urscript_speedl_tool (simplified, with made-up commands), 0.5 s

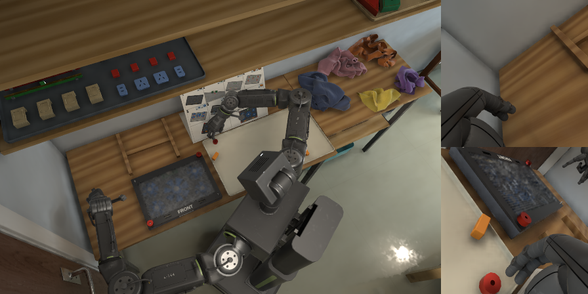R 34 1311 768, 0 100 0, -73 0 -68, 36, tips 13 15 105, 20 63 105, 5 64 105, -8 34 56, -17 32 49. L -414 1238 402, 0 100 0, 64 0 -77, 81, tips 13 11 103, 20 -89 104, 5 -90 105, -9 -33 55, -18 -33 50. Base. Camera 1362, 4 88 47, 100 -4 0

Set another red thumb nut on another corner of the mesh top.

right: speedl(in_tool([0.015, 0.022, 0.055, 0.00, 0.00, 0.00]), a=5)
right: rq_move(142)
right: set_thumb([0.000, 0.000, 0.000])
right: set_index([0.000, 0.000, 0.000])
right: set_middle([0.000, 0.000, 0.000])
right: set_ring([0.000, 0.000, 0.000])
right: set_little([0.000, 0.000, 0.000])
left: speedl(in_tool([0.000, 0.000, 0.000, 0.00, 0.00, 0.00]), a=5)
left: rq_move(0)
left: set_thumb([0.000, 0.000, 0.000])
left: set_index([0.000, 0.000, 0.000])
left: set_middle([0.000, 0.000, 0.000])
left: set_ring([0.000, 0.000, 0.000])
left: set_little([0.000, 0.000, 0.000])
set_base([0.000, 0.000, 0.000])
